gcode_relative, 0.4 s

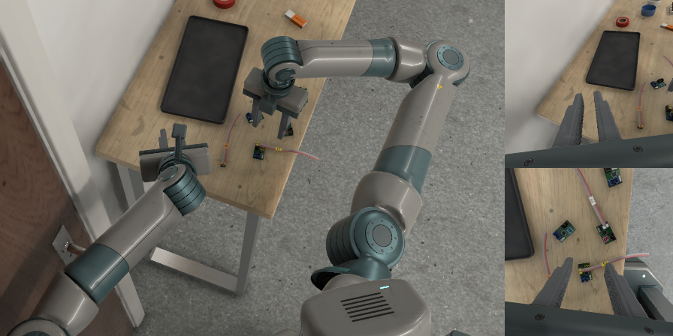R 329 -526 70, 0 0 -100, -99 13 0, 53. L 502 -373 166, 39 -67 -63, -86 -50 0, 18. Camera 193 192 1313, 10 -44 -89, -94 -34 7

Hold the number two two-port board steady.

T1 G91 G1 X6.9 Y11.1 Z-0.5 A0.0 B0.2 C30.4 S52.8
